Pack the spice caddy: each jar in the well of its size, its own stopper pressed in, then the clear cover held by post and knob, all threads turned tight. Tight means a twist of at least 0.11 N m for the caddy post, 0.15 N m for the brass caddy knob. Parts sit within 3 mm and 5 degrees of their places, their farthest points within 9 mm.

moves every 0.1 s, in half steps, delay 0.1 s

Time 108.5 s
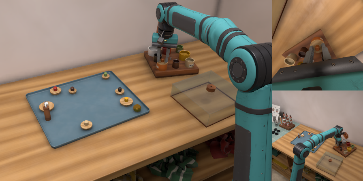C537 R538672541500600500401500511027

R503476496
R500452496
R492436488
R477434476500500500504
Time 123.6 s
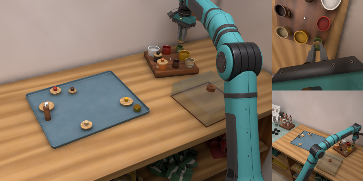C537 R565664583500600500434501575015

R499498498
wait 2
R500514500
R500530500
R500542500
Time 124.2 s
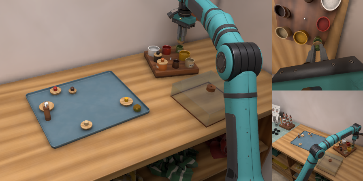C537 R564666583500600500434501575015

R500540500
R501534497
R501532497
R501532497
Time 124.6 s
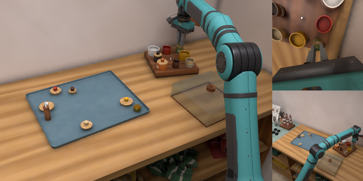C537 R564672583500600499434501575015

R502534499
R500534500
hold
R500534500
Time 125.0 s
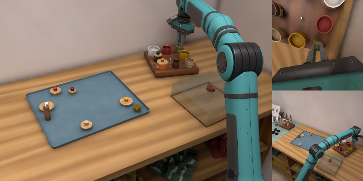C537 R564672583500600501434499575015

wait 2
R500516500
R500502500500500500513
R502500499
R501500497
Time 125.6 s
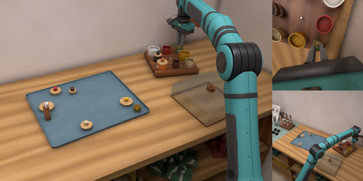C537 R564672583500600500434500575016

hold
R503496496
R501478497
R498460492
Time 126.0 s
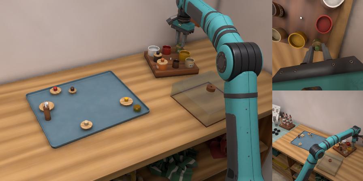C537 R564672583500600500434500575028

R483450470500498500500
R464452442500496500504
R443464412500488500500
R429476390500480500500
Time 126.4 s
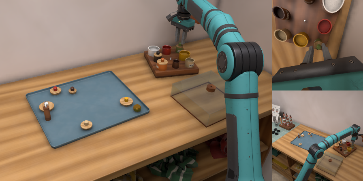C537 R562666580500600500433500575029

R420486377500474500500
R418492371500472500500
R417496369500472500500
R418496371500472500500
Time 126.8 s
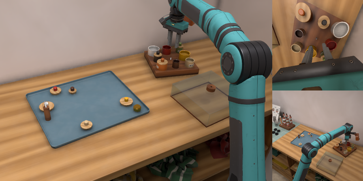C537 R550664562500600500425500566032

R418496371498472501500
R416496372498472501500
R416498372498472501500
R417498369500472500500
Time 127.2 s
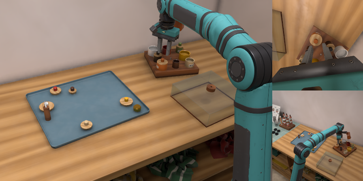C537 R535664539500600500414500552032

R417498369500472500500
R418496371501472502500
R418496371499472503500
R419496370498472501500
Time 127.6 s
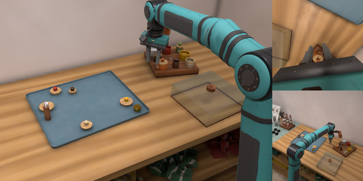C537 R521664519501600501407500538032

R419498370498472501500
R418500371498472501500
R419508373498472501500
R422520380498472501500
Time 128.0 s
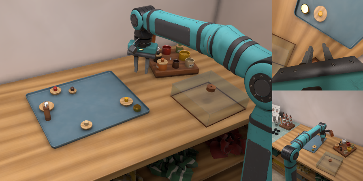C537 R510664500501600500403501525032

R437536402501478502500
R455548428501486502500
R477544458
R489534479498498501500
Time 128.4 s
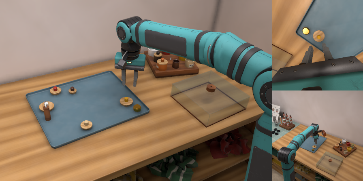C537 R499669484501600501401500511032

R497518490
hold
hold
hold
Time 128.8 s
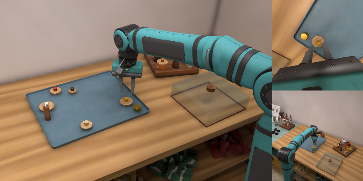C537 R497673481500600500401500511032

hold
hold
hold
R504498500
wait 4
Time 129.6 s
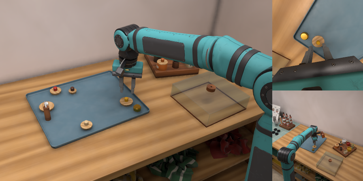C537 R497674481500600500401500511032

R500524500
R498550501
R498566501
R500560500
R502538499
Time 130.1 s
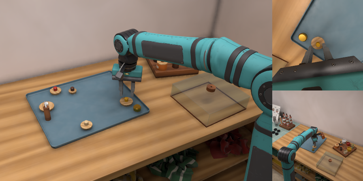C537 R497680482500600500401500511032

hold
hold
R502500499501500502468
hold
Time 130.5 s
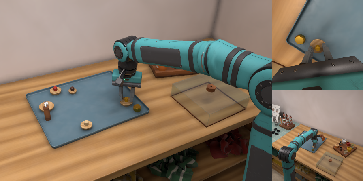C537 R497685482500600500401500511032

hold
hold
R501494497
R502474499
R505446502
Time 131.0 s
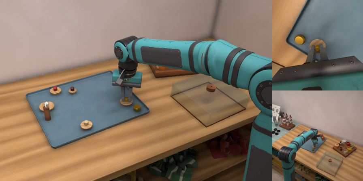C537 R497685482500600500401500511015

R513412512
R526388525
R544386547
R564398569
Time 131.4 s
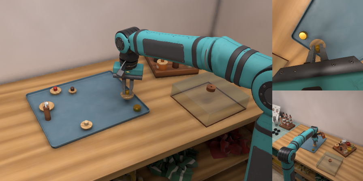C537 R498674483500600500401500510015

R578424589
R589448601
R594470607
R597484610
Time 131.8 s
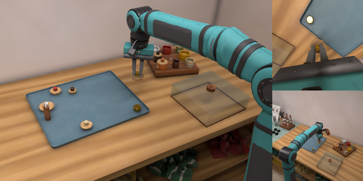C537 R509660496499600500401499511015

R597492610
R600496611
R598498612
R598498612
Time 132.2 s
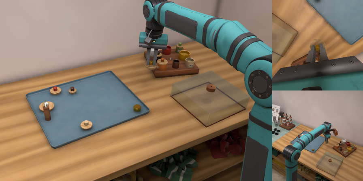C537 R524659514499600500401499511015

R597498610
R597498610
R597498610
R598498612
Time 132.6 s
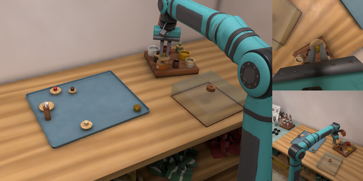C537 R539659532499600500401499511015

R597498610
R596498606
R587500597
R577502587
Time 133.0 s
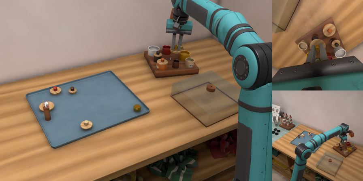C537 R555659550499600500401499511015

R563506572
R550510555
R534512537
R521510521
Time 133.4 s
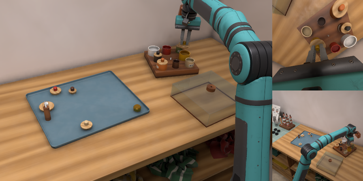C537 R566660563499600500401499511015

R509508509
hold
hold
hold
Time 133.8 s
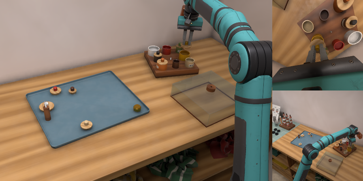C537 R568662566500600500401500511015

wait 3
R498496496
hold
hold
R499498498
hold
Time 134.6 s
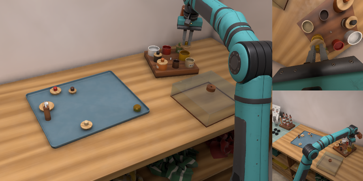C537 R568662566500600500401500511015

hold
R502518499
R504538498
R504552498
R502550499
R501544497
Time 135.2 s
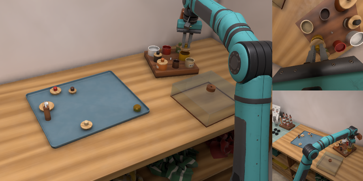C537 R568668566500600500401500511015

R502538499
R501536497
R501534497
R502534499
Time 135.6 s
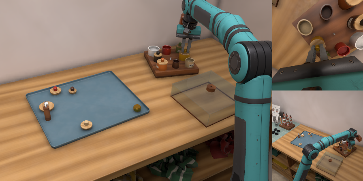C537 R568672566500600501401499511015

hold
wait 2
R500518500
R500504500499500498513
R499500498
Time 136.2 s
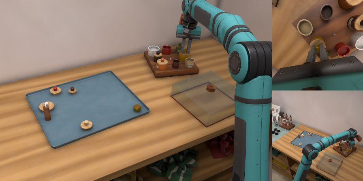C537 R568672566500600500401500511015

R501500497500500500500
hold
R501496497
R501476497
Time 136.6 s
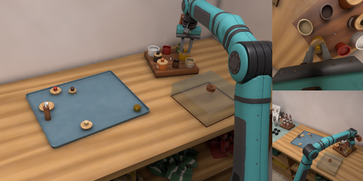C537 R568672566500600500401500511027

R498454496
R486432489
R468426480500500500504
R435442463
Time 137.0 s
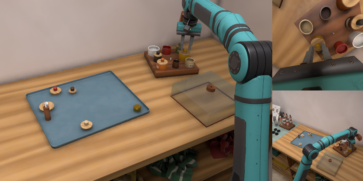C537 R568667566500600500401500511028

R404462447500498500500
R383480436
R373488429
R372494428500498500500
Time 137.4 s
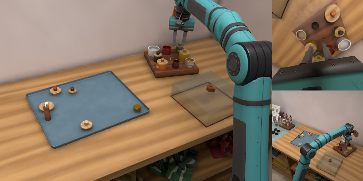C537 R555660559500600500400500510032

R373496429
R373498429500498500500
R373498429501498502500
R373498429
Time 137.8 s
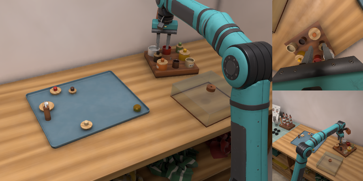C537 R532659547501600500400501509032

R372498428499496503500
R373496429
R373496429
R373496429500498500500
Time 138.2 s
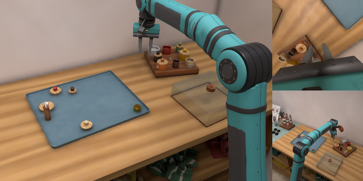C537 R514660537500600500400500507032

R375496428
R375496428500498500500
R375498428
R373498429499498503500
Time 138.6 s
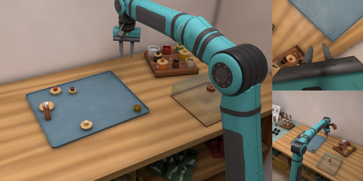C537 R493660526501600500400501506032

R373498429
R373498429499496503500
R373498429
R373502429
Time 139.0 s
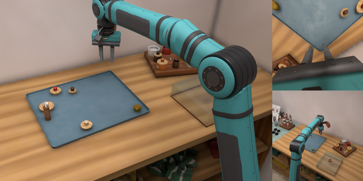C537 R470660513500600500400500505032

R375510428500498500500
R380528430
R390546436500498500500
R417558450
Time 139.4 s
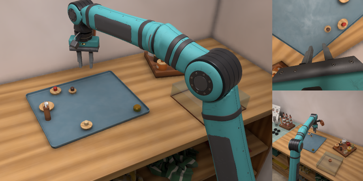C537 R452661503501600500400501504032

R445560467
R473548482
R489532492
R496516497
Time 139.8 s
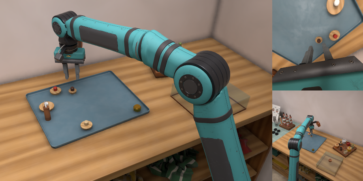C537 R441671497501600500400501503032

R501506497
hold
hold
hold
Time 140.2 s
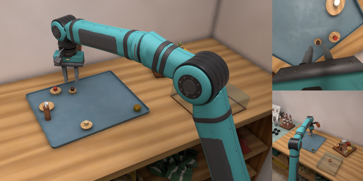C537 R440673497500600500400500503032

hold
hold
hold
R504496500
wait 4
R500526500
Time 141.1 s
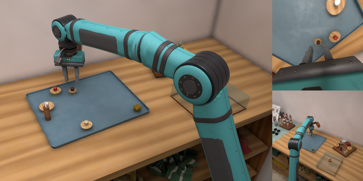C537 R440673497500600500400500503032

R498552501
R498568501
R500560500
R502538499
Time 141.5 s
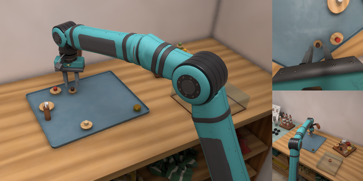C537 R440681497500600500400500503032

hold
hold
R502498499500500500468
hold
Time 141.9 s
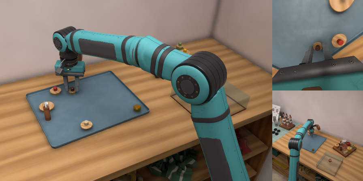C537 R440685497500600500400500503031

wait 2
R503494496
R504472498
R506446499
R519410506
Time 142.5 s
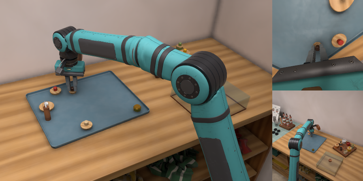C537 R440684497500600500400500503015

R536388513
R564384524
R590396533
R614422544
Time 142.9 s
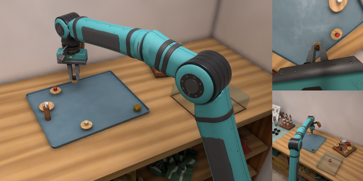C537 R444669499500600500400500503015

R628446550
R634468554
R639484554
R641492555
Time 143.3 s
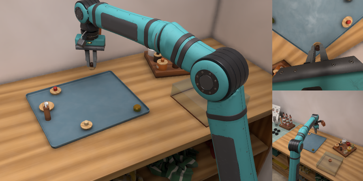C537 R463659507500600500400500503015

R641496555
R641498555
R640496555
R640498555
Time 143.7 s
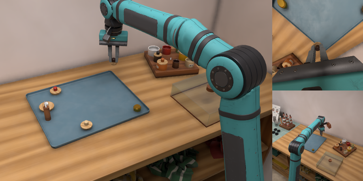C537 R485659516500600500400500503015

R640496555
R641498555
R641498555
R641496555
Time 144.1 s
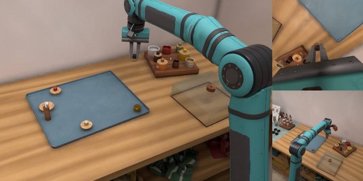C537 R507659525500600500400500503015

R641496555
R639496554
R636498553
R627500548
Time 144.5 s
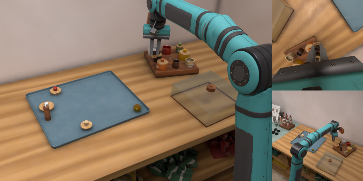C537 R530659535500600500400500503015

R614502544
R594506536
R572508529
R549512518
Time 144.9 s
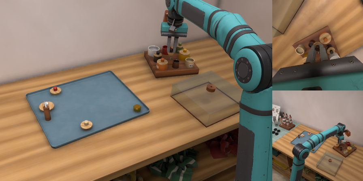C537 R550660543500600500400500503015

R530512510
R515508504
hold
hold
